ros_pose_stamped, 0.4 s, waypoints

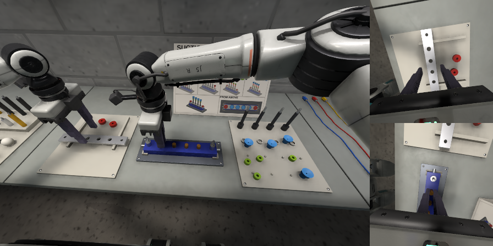R 415 103 52, 0 0 -100, 100 -1 0, 12. L 436 377 58, 0 0 -100, 100 0 0, 60. Base. Head 3 47. Camera 149 5 445, 68 4 -74, 6 -100 0
right_pose: {position: {x: 0.4152, y: 0.1025, z: 0.0521}, orientation: {x: -0.711, y: -0.703, z: 0.001, w: 0.000}}
right_gripper: {position: 0.0124}
left_pose: {position: {x: 0.4363, y: 0.3769, z: 0.0584}, orientation: {x: 0.708, y: 0.706, z: 0.001, w: 0.001}}
left_gripper: {position: 0.0599}
base: {forward: 0.0000, left: 0.0000, turn_left: 0.000}
head: {pan: 0.059, tilt: 0.826}

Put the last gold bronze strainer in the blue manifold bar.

right_pose: {position: {x: 0.4151, y: 0.1025, z: 0.0416}, orientation: {x: -0.711, y: -0.703, z: 0.001, w: 0.000}}
right_gripper: {position: 0.0304}
